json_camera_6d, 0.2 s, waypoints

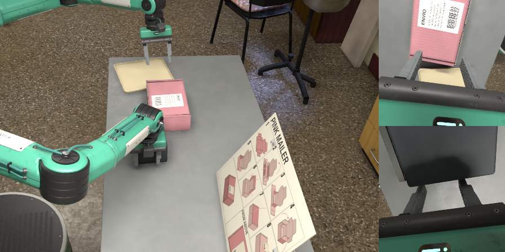R -138 113 1390, -8 65 75, 98 -7 16, 59. L -113 -243 1571, 6 88 47, -99 12 -9, 70. Base. Camera 1847, 5 -75 -66
{"right": {"position": [-0.138, 0.113, 1.390], "rotation": [-0.157, -0.754, 0.638, 0.984, -0.066, 0.164], "gripper": 0.059}, "left": {"position": [-0.113, -0.243, 1.571], "rotation": [0.132, 0.459, -0.878, -0.989, 0.115, -0.089], "gripper": 0.070}, "base": [0.000, 0.000, 0.000]}

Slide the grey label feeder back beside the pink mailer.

{"right": {"position": [-0.142, 0.093, 1.315], "rotation": [-0.147, -0.756, 0.637, 0.986, -0.062, 0.154], "gripper": 0.066}, "left": {"position": [-0.113, -0.243, 1.570], "rotation": [0.132, 0.461, -0.878, -0.989, 0.116, -0.088], "gripper": 0.070}, "base": [0.000, 0.000, -0.001]}
